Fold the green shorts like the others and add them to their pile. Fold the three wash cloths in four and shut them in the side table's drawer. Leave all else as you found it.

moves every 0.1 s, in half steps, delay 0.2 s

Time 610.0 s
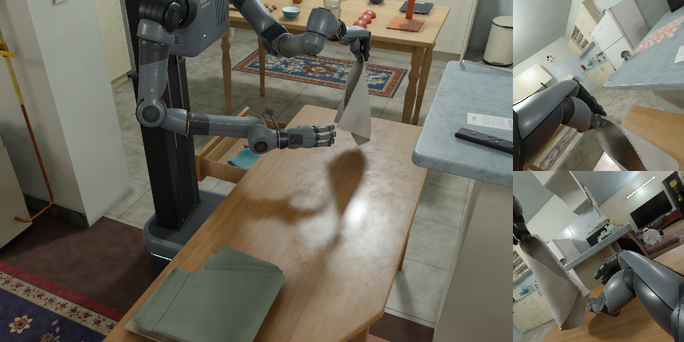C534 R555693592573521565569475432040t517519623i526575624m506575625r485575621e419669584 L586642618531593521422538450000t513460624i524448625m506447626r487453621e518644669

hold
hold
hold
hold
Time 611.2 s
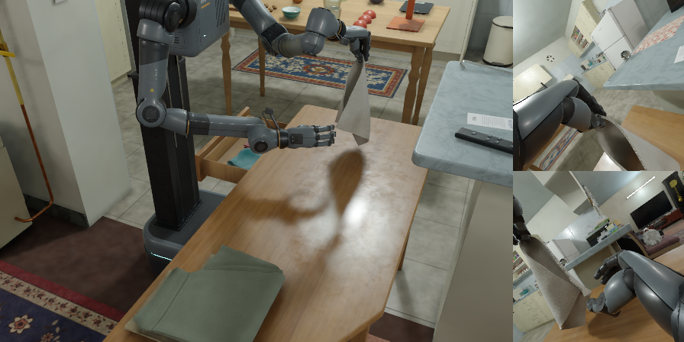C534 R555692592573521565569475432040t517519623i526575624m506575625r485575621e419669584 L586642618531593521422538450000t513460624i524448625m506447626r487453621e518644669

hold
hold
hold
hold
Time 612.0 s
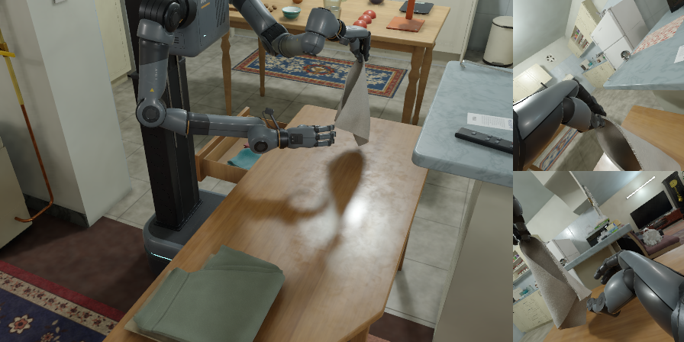C534 R555692592573521565569475432040t517519623i526575624m506575625r485575621e419669584 L586642618531593521422538450000t513460624i524448625m506447626r487453621e518644669

hold
hold
hold
hold
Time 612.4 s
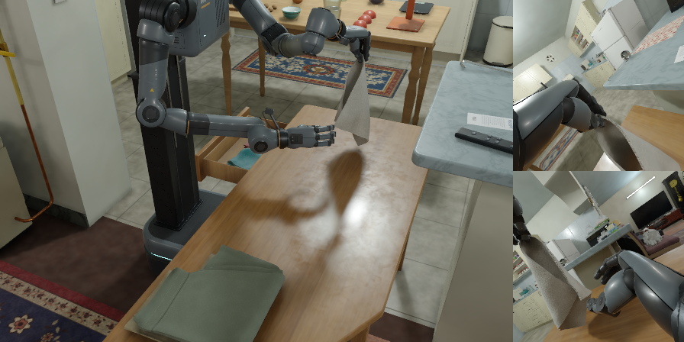C534 R555692592573521565569475432040t517519623i526575624m506575625r485575621e419669584 L586642618531593521422538450000t513460624i524448625m506447626r487453621e518644669

hold
hold
hold
hold
hold
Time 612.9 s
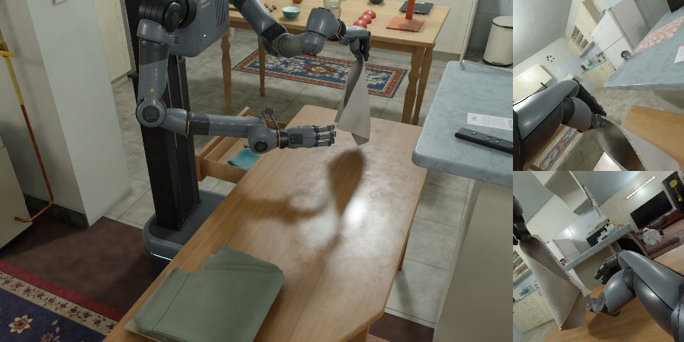C534 R555692592573521565569475432040t517519623i526575624m506575625r485575621e419669584 L586642618531593521422538450000t513460624i524448625m506447626r487453621e518644669

hold
hold
hold
hold
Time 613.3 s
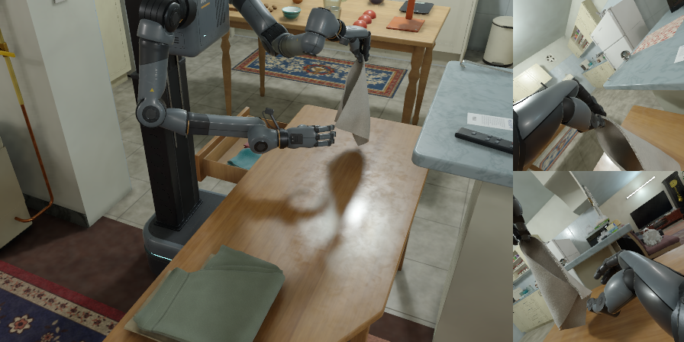C534 R555692592573521565569475432040t517519623i526575624m506575625r485575621e419669584 L586642618531593521422538450000t513460624i524448625m506447626r487453621e518644669

hold
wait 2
Re498494481
hold
Re498490470
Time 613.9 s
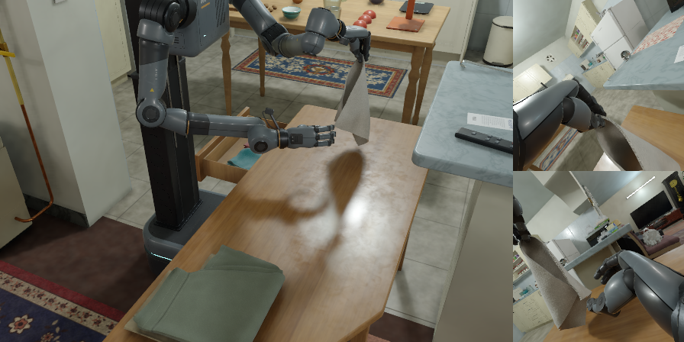C534 R555692592573521565569475432040t517519623i526575624m506575625r485575621e419669584 L586642618531593521422538450000t513460624i524448625m506447626r487453621e518644669

hold
Re501486467
Re501482462
R499500503e503480457
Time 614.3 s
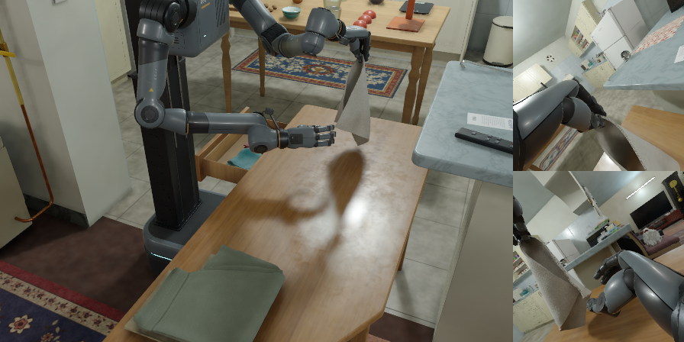C534 R555692592573520565568475432040t517519623i526575624m506575625r485575621e419667579 L586642617531593521422538450000t513460624i524448625m506447626r487453621e518644669

Re506478454
Re512472447
Re518464436
Re526456430
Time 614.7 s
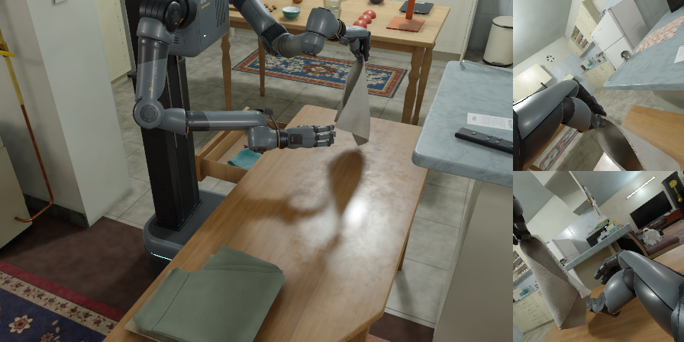C534 R555692592573520565568474432040t517519623i526575624m506575625r485575621e420663570 L586642618531593521422538450000t513460624i524448625m506447626r487453621e518644669

R502500504t500499500i500501500m500501500r500501500e525462443
R503500507501504502500e512484477
R505498515503508501500e499506507
R505496522503512501500e494516522
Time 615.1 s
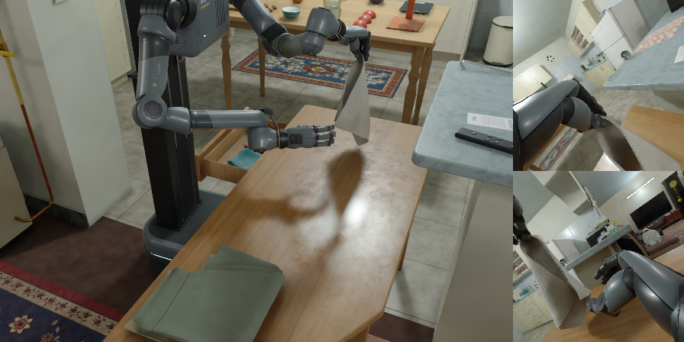C534 R556692592573520565568474432040t517519623i526575624m506575625r485575621e424657560 L586642617531593521422538450000t513460624i524448625m506447626r487453621e518644669

R505496526503514501500e495518524
R506496528504516500500
R507498525505518502500
R507498525505520502500
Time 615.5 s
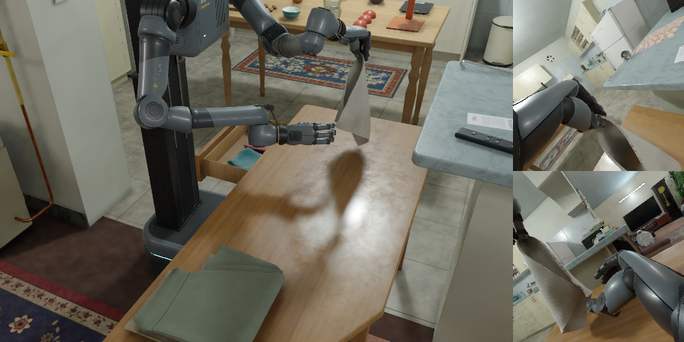C534 R557692595578520559563476426041t517518623i526576624m506576625r485576621e424660564 L586642618531593521422538450000t513460624i524448625m506447626r487453621e518644669

R506498524504520500500
R508498523504518500500
R511498519503518501500
R516500517503518501500
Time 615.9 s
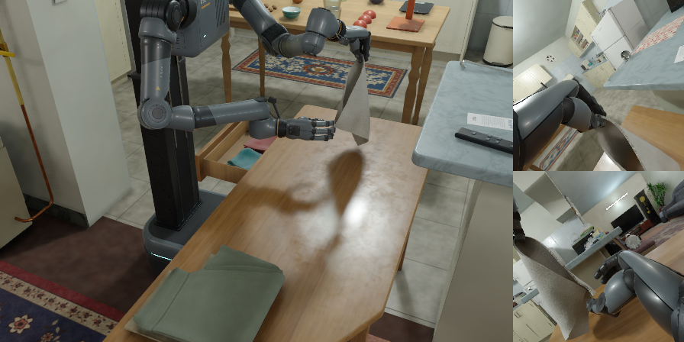C534 R558691600587518547550480415041t517518623i526576624m506576625r485576621e425665571 L586642618531593521422538450000t513460624i524448625m506447626r487453621e518645669

R519500514503512501500
R522498510503506501500
R519500503
R515500500
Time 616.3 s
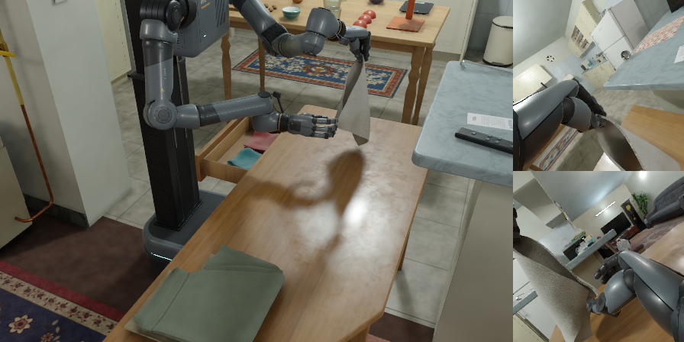C534 R561691603591518538541482411041t517518623i526576624m506576625r485576621e428667576 L586642618531593521422538450000t513460624i524448625m506447626r487453621e518645669

R509500500
hold
hold
hold
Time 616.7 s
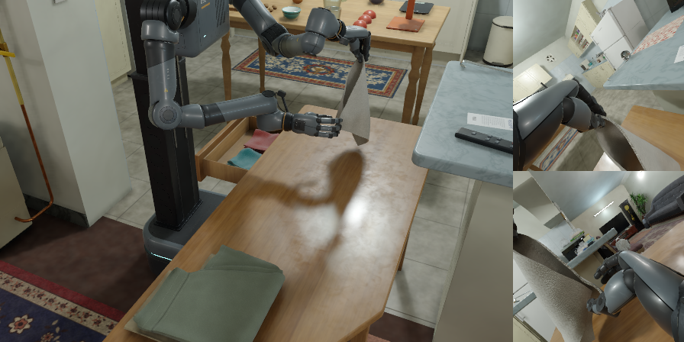C534 R564691603591517537540483410041t517518623i526576624m506576625r485576621e431668577 L586642617531593521422538450000t513460624i524448625m506447626r487453621e518645669

R503500497
R503500492
R506500489
R508502488
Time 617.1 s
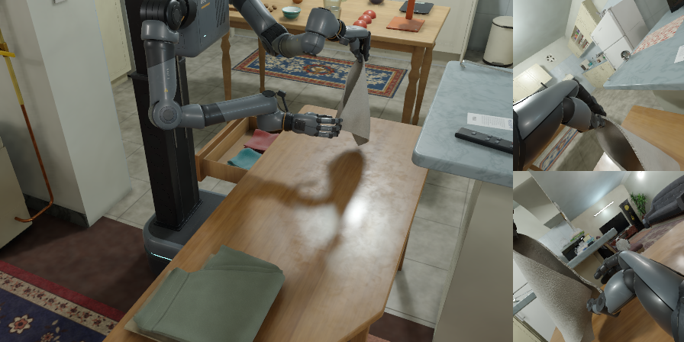C534 R565691603591518537540483410041t517518623i526576624m506576625r485576621e431668576 L586642618531593521422538450000t513460624i524448625m506447626r487453621e518645669

R510502489
R513500490
R513500490
R513502490
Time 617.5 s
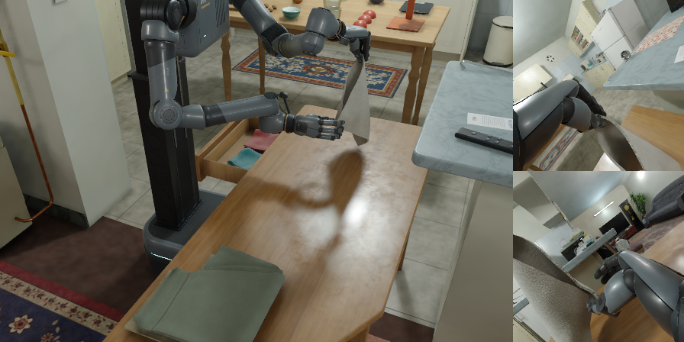C534 R566691600591517537540483410041t517518623i526576624m506576625r485576621e432667575 L586642618531593521422538450000t513460624i524448625m506447626r487453621e518645669

R514502492
R515502494
R513502494
R510500498
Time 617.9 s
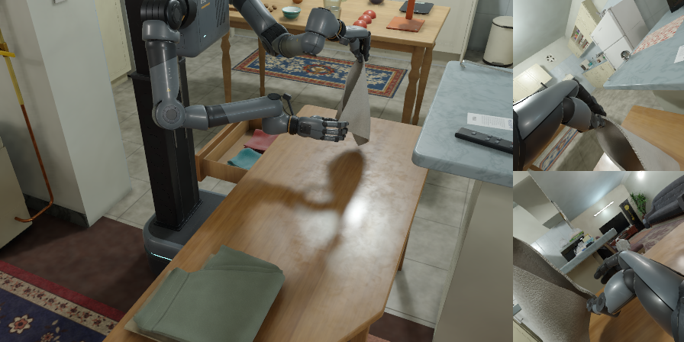C534 R569691598591517538540483410041t517518623i526576624m506576625r485576621e434667575 L586642618531593521422538450000t513460624i524448625m506447626r487453621e518645669

R504500500
hold
hold
R501502502497500499500m500499500r500499500
